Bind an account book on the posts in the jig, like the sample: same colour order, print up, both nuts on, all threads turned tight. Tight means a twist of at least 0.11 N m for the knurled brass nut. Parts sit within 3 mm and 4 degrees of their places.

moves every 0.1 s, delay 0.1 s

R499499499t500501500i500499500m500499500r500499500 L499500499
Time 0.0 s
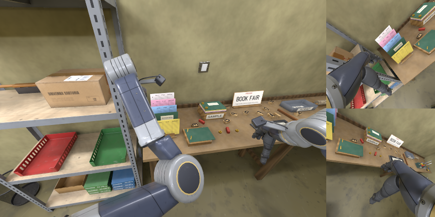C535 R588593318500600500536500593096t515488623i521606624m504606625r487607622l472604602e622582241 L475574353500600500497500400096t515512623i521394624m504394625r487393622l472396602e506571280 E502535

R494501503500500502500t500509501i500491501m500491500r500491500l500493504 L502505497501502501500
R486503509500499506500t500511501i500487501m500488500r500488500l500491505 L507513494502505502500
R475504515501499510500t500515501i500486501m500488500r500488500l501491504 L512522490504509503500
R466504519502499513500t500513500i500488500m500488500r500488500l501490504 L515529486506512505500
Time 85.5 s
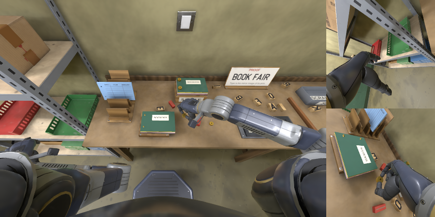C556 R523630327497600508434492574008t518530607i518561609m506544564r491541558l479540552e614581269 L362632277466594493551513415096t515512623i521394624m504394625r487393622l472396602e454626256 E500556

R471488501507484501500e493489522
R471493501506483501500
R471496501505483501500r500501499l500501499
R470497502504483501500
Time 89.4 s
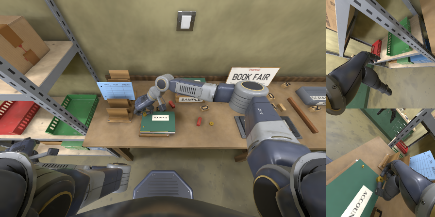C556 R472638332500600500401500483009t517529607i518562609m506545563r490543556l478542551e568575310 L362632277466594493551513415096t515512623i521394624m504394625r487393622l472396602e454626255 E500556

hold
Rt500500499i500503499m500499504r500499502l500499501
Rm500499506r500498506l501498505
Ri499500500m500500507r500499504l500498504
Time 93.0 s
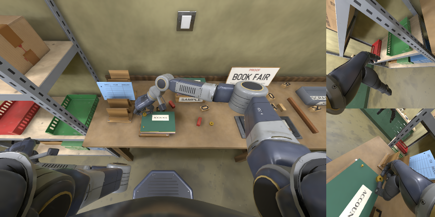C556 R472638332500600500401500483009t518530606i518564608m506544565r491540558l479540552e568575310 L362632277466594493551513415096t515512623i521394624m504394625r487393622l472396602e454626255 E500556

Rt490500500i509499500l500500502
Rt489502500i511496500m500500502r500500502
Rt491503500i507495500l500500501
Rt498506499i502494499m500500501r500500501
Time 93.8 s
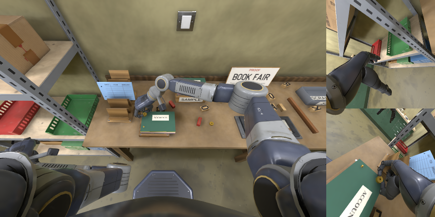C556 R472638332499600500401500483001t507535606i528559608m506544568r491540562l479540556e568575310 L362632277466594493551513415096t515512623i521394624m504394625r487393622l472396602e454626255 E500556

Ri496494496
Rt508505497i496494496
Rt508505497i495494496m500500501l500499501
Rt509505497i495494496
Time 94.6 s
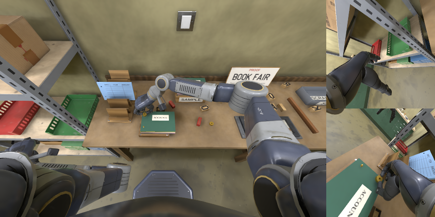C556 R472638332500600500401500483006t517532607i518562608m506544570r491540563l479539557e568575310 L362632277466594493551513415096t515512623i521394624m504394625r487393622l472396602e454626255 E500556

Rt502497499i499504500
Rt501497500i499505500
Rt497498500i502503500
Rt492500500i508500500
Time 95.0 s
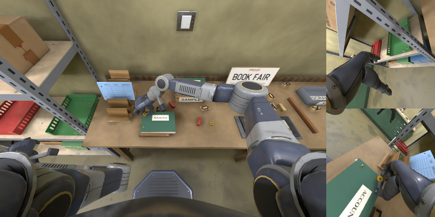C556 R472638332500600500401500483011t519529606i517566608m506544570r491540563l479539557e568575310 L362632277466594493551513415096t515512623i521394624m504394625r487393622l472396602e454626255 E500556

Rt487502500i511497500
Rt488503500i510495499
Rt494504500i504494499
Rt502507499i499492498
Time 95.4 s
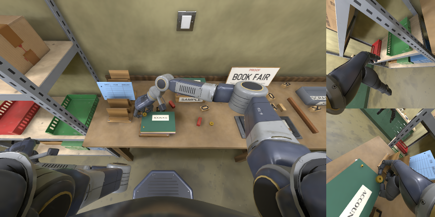C556 R472638332500600500401500483008t505531606i529563608m506544570r491540563l479539557e568575310 L362632277466594493551513415096t515512623i521394624m504394625r487393622l472396602e454626255 E500556

Rt506509498i495491497
Rt507507498i495492497
hold
Rt507505498i495494497
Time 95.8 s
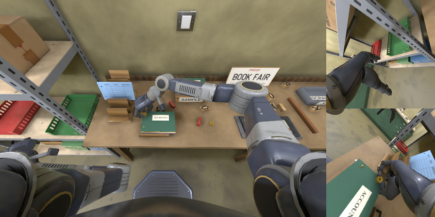C556 R472638332499600500401500483002t507535607i528559608m506544570r491540563l479539557e568575310 L362632277466594493551513415096t515512623i521394624m504394625r487393622l472396602e454626255 E500556

Rt507505497
Rt508505497i494494496
Rt509506496i495494496
Ri495493496
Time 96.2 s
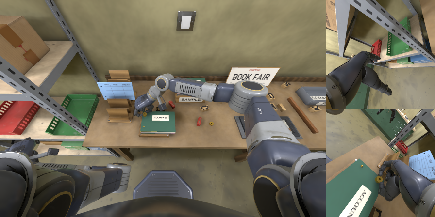C556 R472638332500600500401500483004t511533607i524561609m506544570r491540563l479539557e568575310 L362632277466594493551513415096t515512623i521394624m504394625r487393622l472396602e454626255 E500556

Rt508506496i497492496
hold
Rt503499499i498500500
Rt502498499i499503500
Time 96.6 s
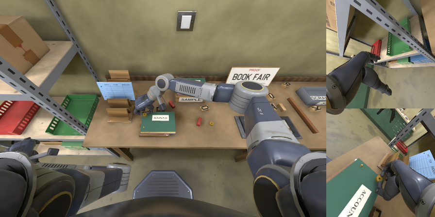C556 R472638332499600500401500483006t518531607i518562608m506544570r491540563l479539557e568575310 L362632277466594493551513415096t515512623i521394624m504394625r487393622l472396602e454626255 E500556

Rt502497499i499505500
Rt500498499i501504499
Rt494499500i505502500
Rt489501500i510498500
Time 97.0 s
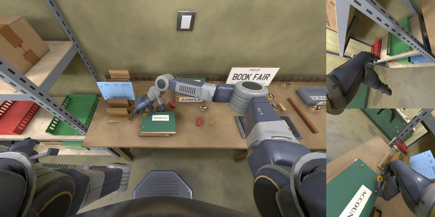C556 R472638332500600500401500483012t519529606i518566608m506544570r491540563l479539557e568575310 L362632277466594493551513415096t515512623i521394624m504394625r487393622l472396602e454626255 E500556

Rt487502500i512495500
Rt491504500i507494499
Rt498506500i501493499
Rt504509499i495492498
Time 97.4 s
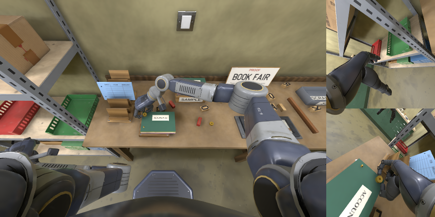C556 R472638332500600500401500483006t505531606i530561608m506544570r491540563l479539557e568575310 L362632277466594493551513415096t515512623i521394624m504394625r487393622l472396602e454626255 E500556

Rt506509498i494491497
Rt506505498
Rt507505498i496494497
Rt508504497
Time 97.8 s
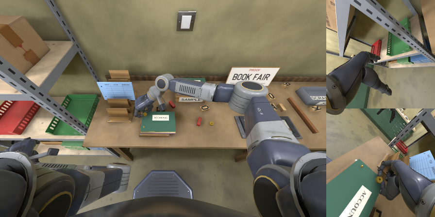C556 R472638332499600500401500483001t507535607i527559608m506544570r491540563l479539557e568575310 L362632277466594493551513415096t515512623i521394624m504394625r487393622l472396602e454626255 E500556

Rt508505497i495494496
Rt508505497i495494496
Rt509506496i495494496
Rt508506496i496493496
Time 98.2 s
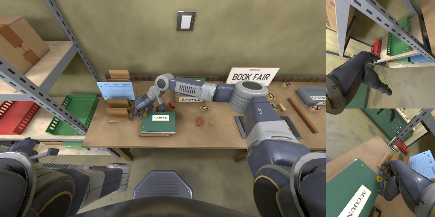C556 R472638332500600500401500483005t512533607i522562609m506544570r491540563l479539557e568575310 L362632277466594493551513415096t515512623i521394624m504394625r487393622l472396602e454626255 E500556

Rt507507496
hold
Rt503498499i499501500
Rt502497499i499505500
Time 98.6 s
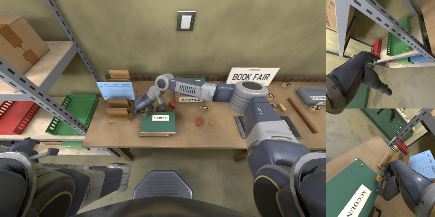C556 R472638332500600500401500483006t517531607i518562608m506544570r491540563l479539557e568575310 L362632276466594493551513415096t515512623i521394624m504394625r487393622l472396602e454626255 E500556

Rt501497499
Rt496498500i503503500
Rt491500500i509500500
Rt487502500i511497500
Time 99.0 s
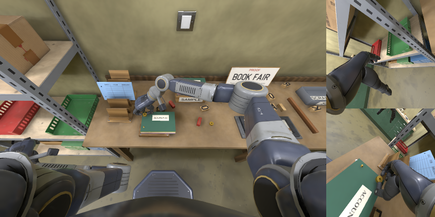C556 R472638332500600500401500483012t517528606i519566608m506544570r491540563l479539557e568575310 L362632277466594493551513415096t515512623i521394624m504394625r487393622l472396602e454626255 E500556

Rt489504500i509495500
Rt496505500i504494499
Rt503508499i498492498
Rt506509498i495491497
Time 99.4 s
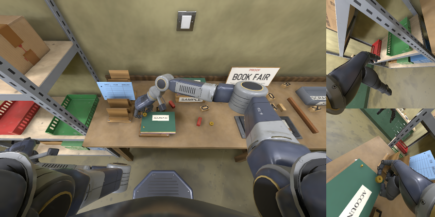C556 R472638332500600500401500483005t505533606i530561608m506544570r491540563l479539557e568575310 L362632277466594493551513415096t515512623i521394624m504394625r487393622l472396602e454626255 E500556

Rt507507498i495492497
Rt506505498i495494497
Rt506505498
Rt507504497i495494496
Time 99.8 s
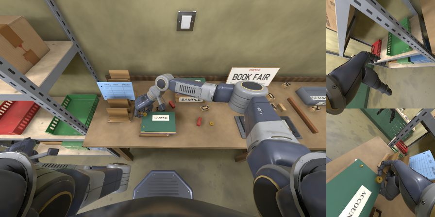C556 R472638332499600500401500483002t508535607i527559608m506544570r491540563l479539557e568575310 L362632277466594493551513415096t515512623i521394624m504394625r487393622l472396602e454626255 E500556

Rt508505497i495494496
Rt509505496i495494496
Rt509506496i495493496
Rt509506496
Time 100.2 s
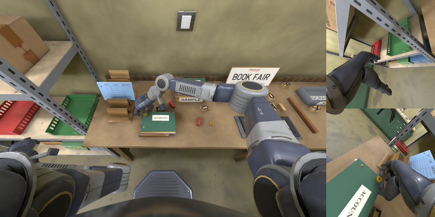C556 R472638332500600500401500483005t513533607i521562609m506544570r491540563l479539557e568575310 L362632277466594493551513415096t515512623i521394624m504394625r487393622l472396602e454626255 E500556

Ri499492497
Rt503499499i499500500
Rt502498499i500504500
Rt501497499i499505500
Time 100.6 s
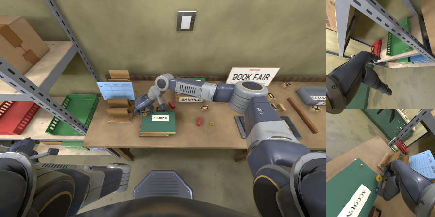C556 R472638332500600500401500483007t518531607i518562608m506544570r491540563l479539557e568575310 L362632276466594493551513415096t515512623i521394624m504394625r487393622l472396602e454626255 E500556

Rt498498499i501504499
Rt493499500i506501500
Rt488501500i511498500
Rt488503500i512496500
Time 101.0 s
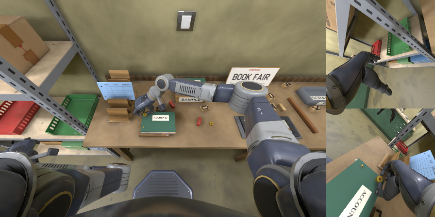C556 R472638332500600500401500483011t514529606i521566608m506544570r491540563l479539557e568575310 L362632277466594493551513415096t515512623i521394624m504394625r487393622l472396602e454626255 E500556

Rt493504500i506495500
Rt500507499i500493498
Rt505509498i495491497
Rt506509498i495491497
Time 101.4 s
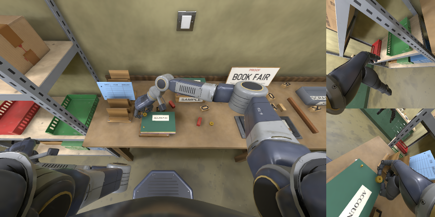C556 R472638332500600500401500483005t506533606i530561608m506544570r491540563l479539557e568575310 L362632277466594493551513415096t515512623i521394624m504394625r487393622l472396602e454626255 E500556

Rt506505499
R501500499i495494497
Rt507504498
Rt508504497i494495496
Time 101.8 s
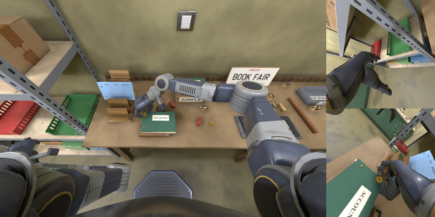C556 R472638332499600500401499484001t508535607i527559608m506544570r491540563l479539557e568575310 L362632277466594493551513415096t515512623i521394624m504394625r487393622l472396602e454626255 E500556

Rt509504497
Rt510505496i495494496
Ri496493497
Rt508506496
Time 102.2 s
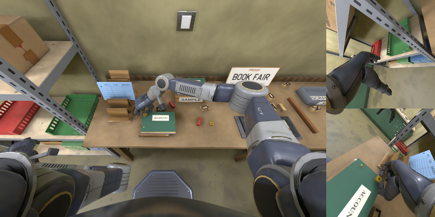C556 R472638333499600500401500484005t513533607i521562608m506544570r491540563l479539557e568575310 L362632277466594493551513415096t515512623i521394624m504394625r487393622l472396602e454626255 E500556

Rt506507496
Rt503498499i499502500
Rt502497499i499505500
Rt501497499i500506500
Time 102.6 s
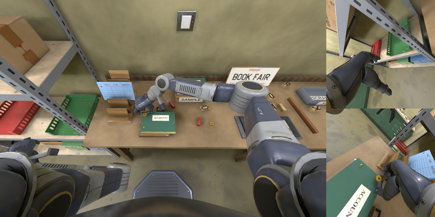C556 R472638333499600500401499484007t518531607i518562608m506544570r491540563l479539557e568575310 L362632276466594493551513415096t515512623i521394624m504394625r487393622l472396602e454626255 E500556

Rt496498500i504503500
Rt490500500i509499500
Rt487502500i512496500
Rt490504500i508495500
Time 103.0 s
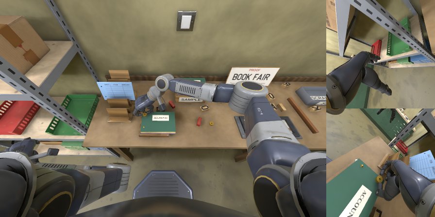C556 R472638332500600500401500483011t512529607i524566608m506544570r491540563l479539557e568575310 L362632277466594493551513415096t515512623i521394624m504394625r487393622l472396602e454626255 E500556

Rt497506499i502494499
Rt503509499i496492498
Rt506510498i495491497
Rt507506499
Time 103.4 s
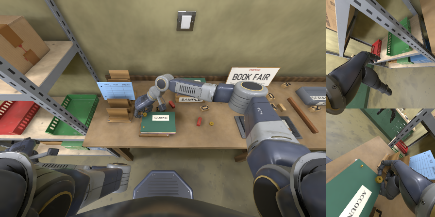C556 R472638332499600500401500483001t507535606i528559607m506544570r491540563l479539557e568575310 L362632277466594493551513415096t515512623i521394624m504394625r487393622l472396602e454626255 E500556

Ri496494497
Rt507504497
Rt508504497i495494496
Ri495494496
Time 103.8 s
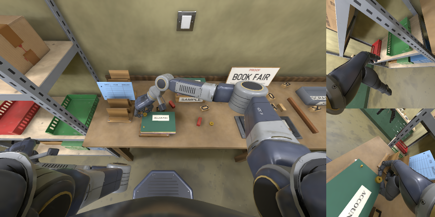C556 R472638332499600500401500483002t509534607i526560608m506544570r491540563l479539557e568575310 L362632277466594493551513415096t515512623i521394624m504394625r487393622l472396602e454626255 E500556

Rt509505496i495494496
Rt509505496i495494496
Rt509506496
Ri499492497
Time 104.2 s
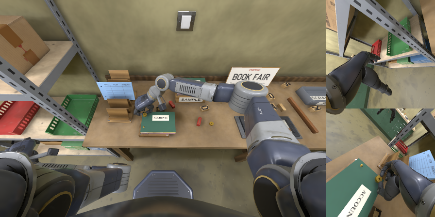C556 R472638332500600500401500483005t515532607i519562608m506544570r491540563l479539557e568575310 L362632277466594493551513415096t515512623i521394624m504394625r487393622l472396602e454626255 E500556

Rt503498499i499501500
Rt502497499i499504500
Rt502497499i499505500
Rt498498500i502504500
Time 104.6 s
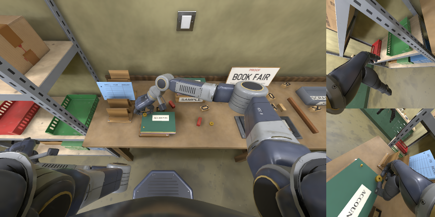C556 R472638332500600500401500483009t518530607i518564608m506544570r491540563l479539557e568575310 L362632276466594493551513415096t515512623i521394624m504394625r487393622l472396602e454626255 E500556

Rt492500500i507501500
Rt487502500i511497500
Rt488503500i511495500
Rt494504500i505494500
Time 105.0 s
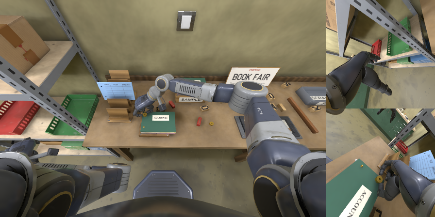C556 R472638332500600500401500483010t509530606i526565608m506544570r491540563l479539557e568575310 L362632277466594493551513415096t515512623i521394624m504394625r487393622l472396602e454626255 E500556

Rt501507499i499492498
Rt506509498i495491497
Rt507507498i495492497
hold
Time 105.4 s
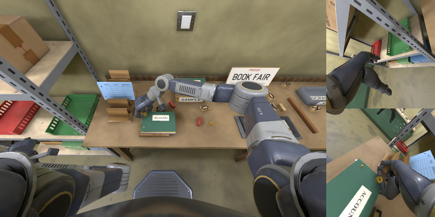C556 R472638332499600500401500483001t507535606i528558608m506544570r491540563l479539557e568575310 L362632277466594493551513415096t515512623i521394624m504394625r487393622l472396602e454626255 E500556

R501500499t506505498i495494497
Rt507505497i495495496
Rt508505497i494495496
Rt509505497
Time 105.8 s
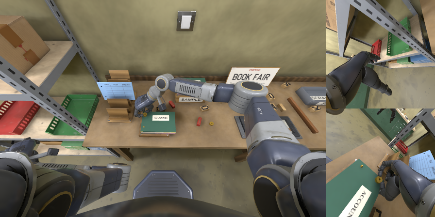C556 R472638332500600500401500483003t509534607i525560609m506544570r491540563l479539557e568575310 L362632277466594493551513415096t515512623i521394624m504394625r487393622l472396602e454626255 E500556

Rt509505496i495494496
Rt508506496
Rt508506496
Rt504498499i499500500
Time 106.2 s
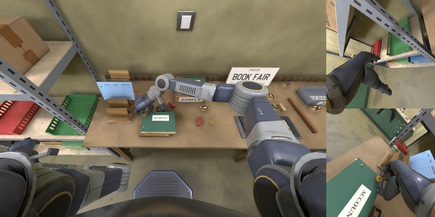C556 R472638332500600500401500483006t516532607i519562608m506544570r491540563l479539557e568575310 L362632277466594493551513415096t515512623i521394624m504394625r487393622l472396602e454626255 E500556

Rt503498499i499503500
Rt502497499i499505500
Rt499498500i500504500
Rt494499500i505502500
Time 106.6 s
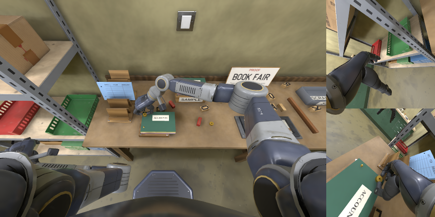C556 R472638332500600500401500483009t519530606i518564608m506544570r491540563l479539557e568575310 L362632276466594493551513415096t515512623i521394624m504394625r487393622l472396602e454626255 E500556

Rt489501500i510498500
Rt487502500i512496500
Rt491504500i507495500
Rt498506500i501493499
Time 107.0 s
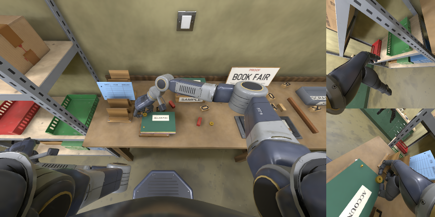C556 R472638332499600500401500483009t507530606i529564608m506544570r491540563l479539557e568575310 L362632277466594493551513415096t515512623i521394624m504394625r487393622l472396602e454626255 E500556

Rt505509498i496491497
Rt507510498i495491497
Rt506505498
Rt506505498i495494497
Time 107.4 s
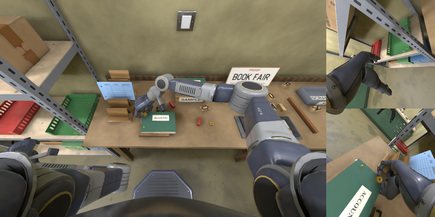C556 R472638332499600500401500483001t507536607i528559608m506544570r491540563l479539557e568575310 L362632277466594493551513415096t515512623i521394624m504394625r487393622l472396602e454626255 E500556

Rt507504497
Rt507505497i494495496
Rt508505497
Rt509505496i495494496
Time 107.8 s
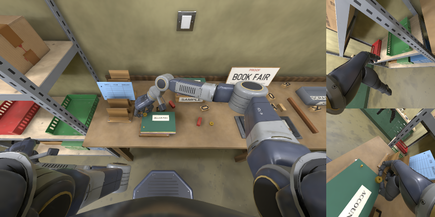C556 R472638332500600500401500483004t510534607i525561609m506544570r491540563l479539557e568575310 L362632277466594493551513415096t515512623i521394624m504394625r487393622l472396602e454626255 E500556

Rt509506496i496493496
Rt508506496
hold
Rt503498499i499502500
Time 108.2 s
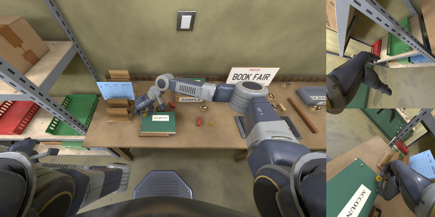C556 R472638332500600500401500483006t517532607i519562608m506544570r491540563l479539557e568575310 L362632276466594493551513415096t515512623i521394624m504394625r487393622l472396602e454626255 E500556

Rt502497499i499505500
Rt501497499
Rt496498500i502503500
R500500499t491500500i508500500
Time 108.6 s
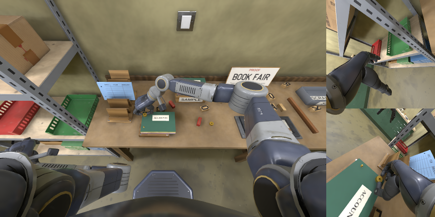C556 R472638332500600500401500483011t519529606i518566608m506544570r491540563l479539557e568575310 L362632276466594493551513415096t515512623i521394624m504394625r487393622l472396602e454626255 E500556

Rt487502500i511496500
Rt489504500i509495500
Rt496505500i504494499
Rt502508499i498492498
